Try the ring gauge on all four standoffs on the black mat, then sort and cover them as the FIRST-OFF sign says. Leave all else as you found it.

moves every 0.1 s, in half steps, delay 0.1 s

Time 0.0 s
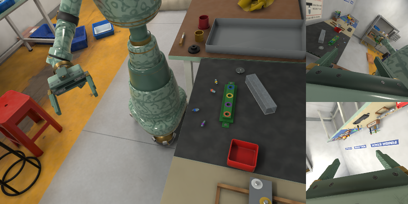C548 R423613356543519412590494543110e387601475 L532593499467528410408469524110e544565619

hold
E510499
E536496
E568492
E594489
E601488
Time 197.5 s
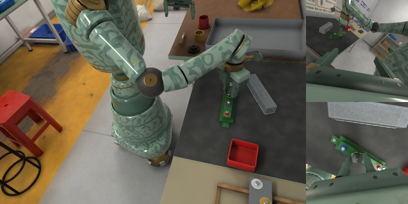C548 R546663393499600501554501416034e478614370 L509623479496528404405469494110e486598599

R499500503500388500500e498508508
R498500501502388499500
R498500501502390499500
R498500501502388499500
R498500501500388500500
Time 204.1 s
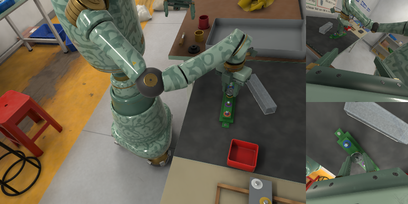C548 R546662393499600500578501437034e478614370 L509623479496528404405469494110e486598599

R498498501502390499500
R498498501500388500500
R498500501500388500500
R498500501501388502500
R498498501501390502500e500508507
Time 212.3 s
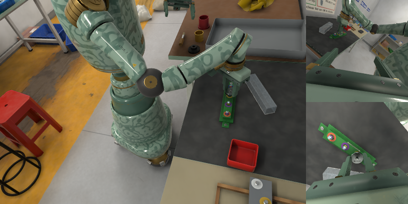C548 R546662393499600500438499578034e478618373 L509623479496528404405469494110e486598599

R498498501500478500500
hold
hold
R499490498
R498484497
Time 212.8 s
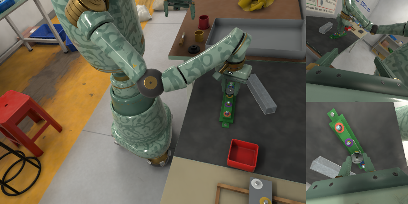C548 R546662394499600501418499557034e478618373 L509623479496528404405469494110e486598599

R495484487500504500500
R493488476500508500500
R490494467500512500500
R488498463500514500500
R488502468500512500500
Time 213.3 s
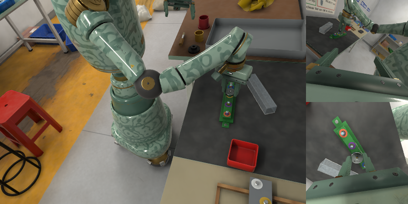C548 R545659390499600501421499561034e476616370 L509623479496528404405469494110e486598599

R492504474499510498500
R495506484499506498500
R497504490500504500500
R497502495
hold
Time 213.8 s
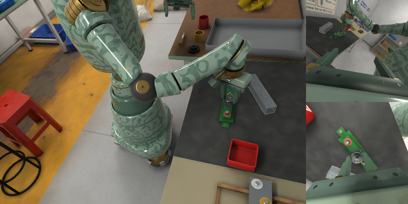C548 R543660383499600501427499568034e473616367 L509623479496528404405469494110e486598599

hold
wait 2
R498502501
R497506499
R497508499
R500508500
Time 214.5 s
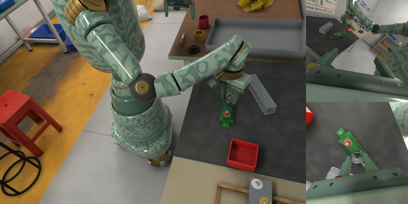C548 R543661383499600501427499568034e473616367 L509623479496528404405469494110e486598599

R500506500
R500504500
R498504501
R498506501
hold
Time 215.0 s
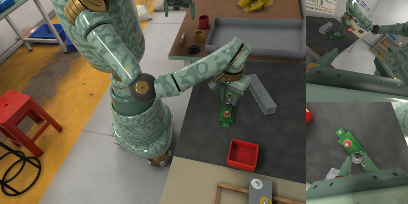C548 R543662383500600501427499568034e472617367 L509623479496528404405469494110e486598599

hold
hold
R499506498500524500500
R499506498500568500500
R500506500500600500500
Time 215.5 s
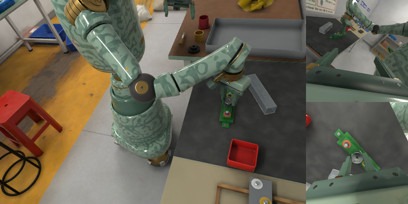C548 R543662383500600501437499577034e472617367 L509623479496528404405469494110e486598599

R500508500500612500500
R500508500500612500500
R497508499500612500500
R497508499501612502500
R498508501501612502500
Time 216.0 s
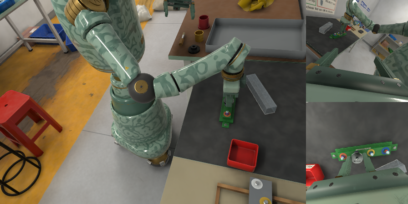C548 R543662383501600501533499594034e472615366 L509623479496528404405469494110e486598599

R500508500499596503500
R500506500498566501500
R498508501500546500500
R498508501500538500500
R498508501500538500500
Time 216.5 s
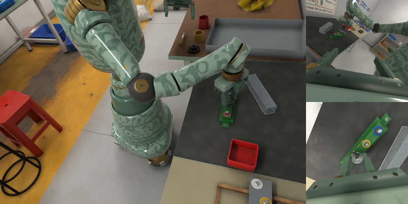C548 R543662383500600501583500556034e472614365 L509623479496528404405469494110e486598599

R498508501501538502500
R498508501501554502500
R498508501501582502500
R498508501500604500500
R498508501500610500500
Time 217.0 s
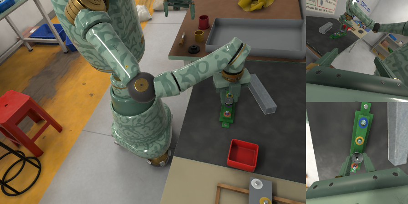C548 R543662382500600501600500509034e473613364 L509623479496528404405469494110e486598599

R498508501501610502500
R498508501501612502500
R498508501501612502500
R498508501501612502500
R498508501500612500500
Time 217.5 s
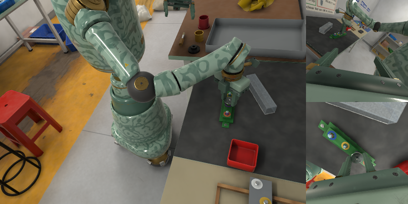C548 R542662382500600500550500413034e473611363 L509623479496528404405469494110e486598599

R498508501500612500500
R500508500502610499500
R500508500503610501500
R500510500503612501500
R501508502500612500500
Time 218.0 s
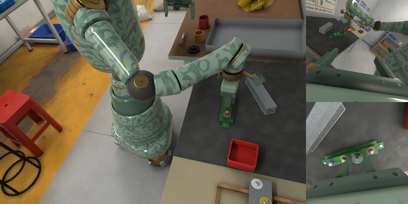C548 R542662382499600501451500413034e473609362 L509623479496528404405469494110e486598599

R501508502500612500500
R500508500500612500500
R500508500499612498500
R500508500499612498500
R500508500502586499500
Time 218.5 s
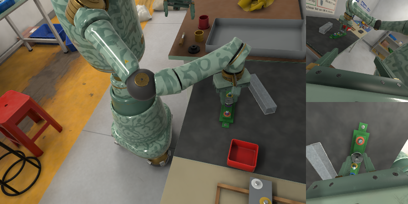C548 R542662383499600500400499498034e474607361 L509623479496528404405469494110e486598599

R500508500502542499500
hold
hold
R500502500
R500504500500500500512
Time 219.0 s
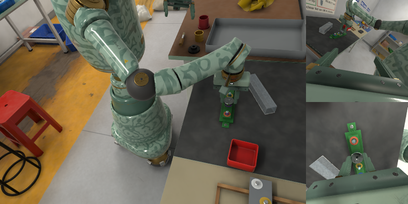C548 R542662383500600501404499526034e474606360 L509623479496528404405469494110e486598599

hold
R501504502500492500500
R498500501499452498500
R498498501499412498500
R499498498500394500500
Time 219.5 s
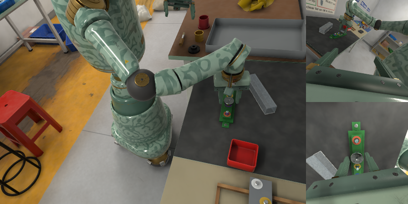C548 R543663383500600501401500512046e473606360 L509623479496528404405469494110e486598599

R500500500500390500500
R500500500500390500500
R500498500500390500500
R500498500500390500500e499510505
R498500501500388500500
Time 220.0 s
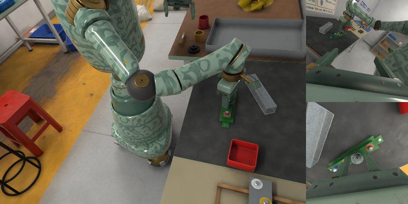C548 R543663382500600501446500416046e473607361 L509623479496528404405469494110e486598599

R498500501500388500500
R500498500500390500500
R500500500500390500500
R500500500500390500500
R498500501500390500500
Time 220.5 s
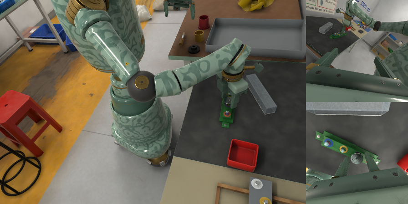C548 R543663383499600501536501407046e473609362 L509623479496528404405469494110e486598599

R498500501500390500500e497510506
R500500500499390498500
R499500498499390498500
R500498500500390500500
R500498500500390500500
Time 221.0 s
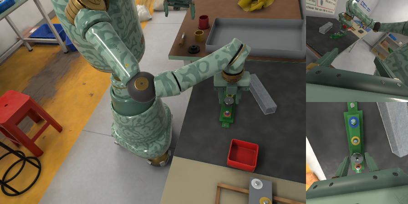C548 R542663382500600500600500493046e473611363 L509623479496528404405469494110e486598599

R500498500500390500500
R498500501500388500500e499510505
R498500501500388500500
R500500500500390500500
R499498498500390500500
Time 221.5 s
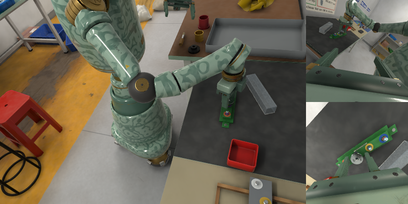C548 R542663383499600501565500576046e473613364 L509623479496528404405469494110e486598599

R499498498502390499500
R500498500502390499500
R500500500499390498500e498510508
R498500501499390498500
R498500501500398500500
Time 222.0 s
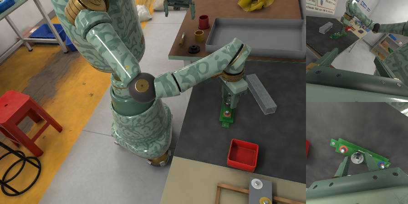C548 R543663383500600500458500591046e472614365 L509623479496528404405469494110e486598599

R500500500500436500500
R500500500500476500500
hold
hold
R498496501
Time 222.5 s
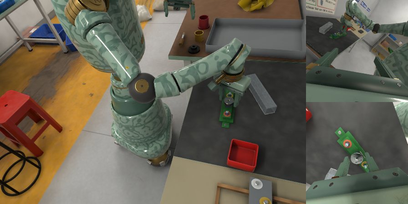C548 R543663383500600500426499568046e472614365 L509623479496528404405469494110e486598599

R500496500500500500478
R500496500500502500500
R500498500500510500500
R500498500500548500500
R498498501500588500500
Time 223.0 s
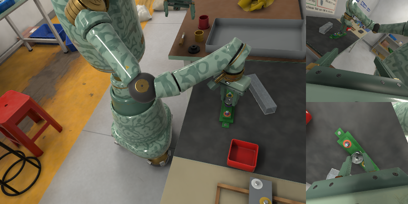C548 R543663383500600500429499570034e472614365 L509623479496528404405469494110e486598599

R498498501500606500500
R498500501500610500500
R500500500500612500500e500500500
R500498500500610500500
R498498501500610500500
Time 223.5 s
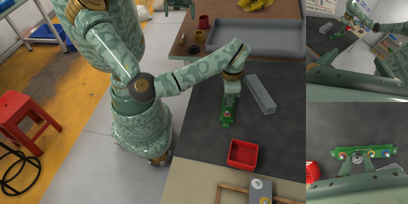C548 R543663383500600500524500597034e473613364 L509623479496528404405469494110e486598599

R498498501500612500500
R498498501500610500500
R500498500500610500500
R501500502500612500500
R500500500500610500500
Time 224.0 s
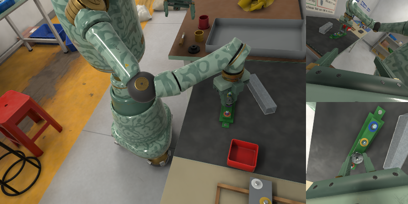C548 R543663382500600500596500528034e473611363 L509623479496528404405469494110e486598599

R500498500502610499500e499500498
R500498500502610499500
R499498503500612500500
R501498502500606500500
R501498502500580500500
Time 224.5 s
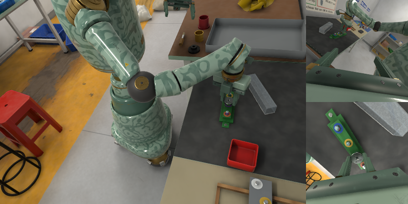C548 R542663382500600500580501440034e473610362 L509623479496528404405469494110e486598599

R500498500502552499500
R500498500502540499500
R500498500500538500500
R501500502500536500500
R501500502500540500500
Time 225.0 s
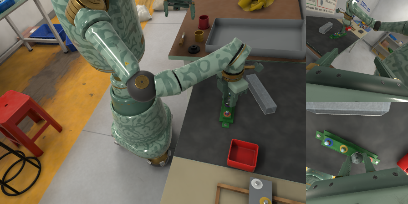C548 R542663382499600501537501407034e473609362 L509623479496528404405469494110e486598599

R501498502499566498500
R500498500499594498500
R500498500502608499500
R500498500502610499500e500500500
R500498500500612500500
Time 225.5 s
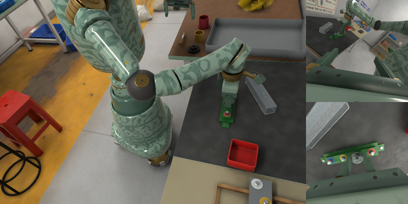C548 R542663383499600501458501409034e473608361 L509623479496528404405469494110e486598599

R500500500500612500500
R500500500500610500500
R500498500500610500500
R500498500500610500500
R500498500500602500500
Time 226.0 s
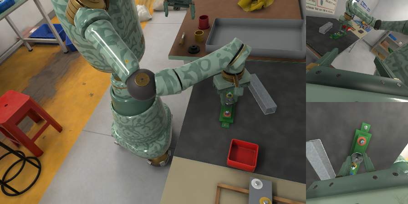C548 R543663383499600501401499490034e474606360 L509623479496528404405469494110e486598599

R498500501499564498500
R498500501499524498500
R500498500500504500500
R500498500
R500498500500500500513
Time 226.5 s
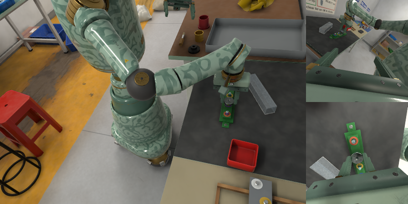C548 R543663382500600501404499529034e474605360 L509623479496528404405469494110e486598599

R498500501500498500500
hold
R500500500500470500500
R500498500500426500500
R498498501500398500500
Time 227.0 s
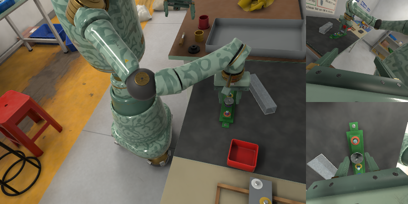C548 R543663383500600501401499512047e474606360 L509623479496528404405469494110e486598599

R498498501500390500500
R500500500500390500500e499512505
R500500500500388500500
R500500500500388500500
R499498498500388500500
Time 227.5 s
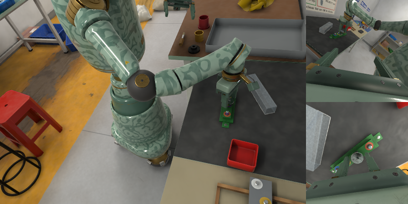C548 R543663383499600501438500421047e473608361 L509623479496528404405469494110e486598599

R497498499500390500500
R498500501500390500500
R500500500500390500500
R500500500500390500500e497510506
R500498500500388500500
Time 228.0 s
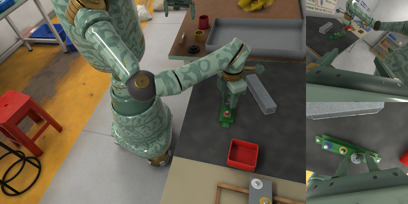C548 R543663383499600500536501407047e473609361 L509623479496528404405469494110e486598599

R500498500500388500500
R500500500500390500500
R498500501500390500500
R498500501502390499500
R498498501502388499500e496510505
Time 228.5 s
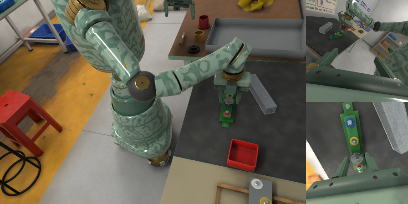C548 R543663383499600500599501484047e473610363 L509623479496528404405469494110e486598599

R500498500499388498500
R500500500499390498500
R499500498500390500500
R499498498500390500500
R500498500500390500500
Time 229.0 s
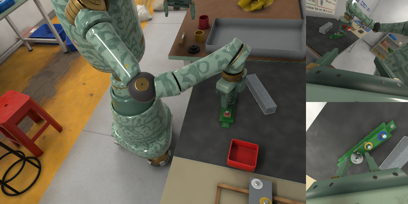C548 R543663383499600501563500577047e473612363 L509623479496528404405469494110e486598599

R498500501500390500500e499510505
R498500501500390500500
R500498500502390499500
R500498500502390499500
R500500500499390498478
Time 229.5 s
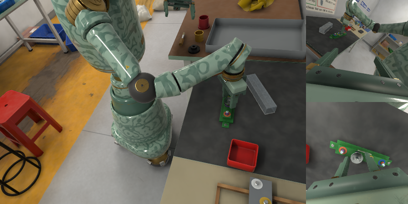C548 R543663383499600501476499597047e473613364 L509623479496528404405469494110e486598599

R500500500499418498500
R498500501500464500500
R498500501500522500500
R500500500500574500500e499500503
R500500500500602500500
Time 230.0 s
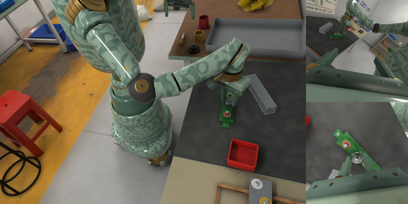C548 R543663383500600500439500579034e472614365 L509623479496528404405469494110e486598599

R500500500500610500500
R498500501500610500500
R498500501500610500500
R498500501500610500500
R498500501500612500500
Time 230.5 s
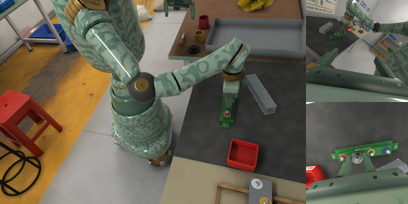C548 R543663383500600500536500593034e473613364 L509623479496528404405469494110e486598599

R498500501500612500500
R500500500501610502500e500500500
R500500500503610501500
R498500501500610500500
R498500501500610500500
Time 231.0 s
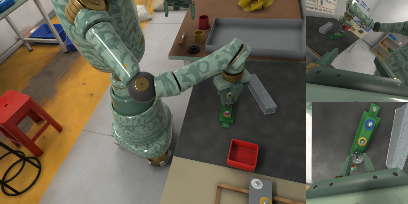C548 R543663382499600501597500526034e473611363 L509623479496528404405469494110e486598599

R501500502500610500500
R501500502500612500500
R500500500500610500500
R500500500502610499500
R500500500502612499500
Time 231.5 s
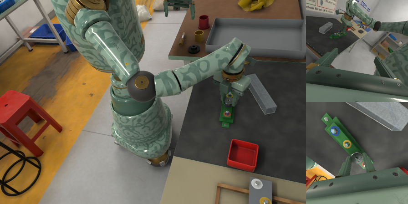C548 R542663382500600500564500423034e473609362 L509623479496528404405469494110e486598599

R501500502500610500500e501500502
R501500502500610500500
R501500502500610500500
R500500500502610499500
R500500500502610499500
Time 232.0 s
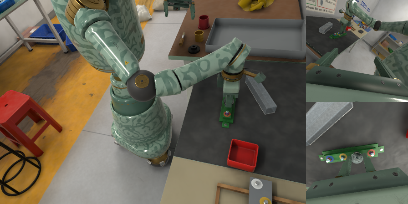C548 R542663383499600500466500406034e473608361 L509623479496528404405469494110e486598599

R500500500500612500500
R500500500500612500500
R500500500500610500500
R500500500500610500500
R500500500500610500500
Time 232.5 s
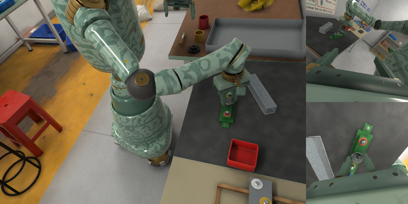C548 R543663383499600501402499481034e474606360 L509623479496528404405469494110e486598599

R500500500500582500500
R500500500500538500500
hold
hold
R500500500500498500512
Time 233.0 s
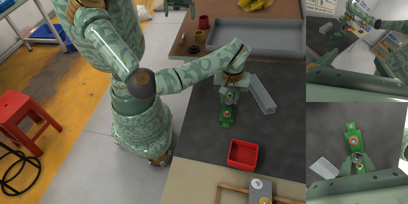C548 R543663383499600501404499529034e474605360 L509623479496528404405469494110e486598599

R500500500500490500500e498508504
R498500501499452498500
R498498501499412498500
R499498498500394500500
R500500500500390500500
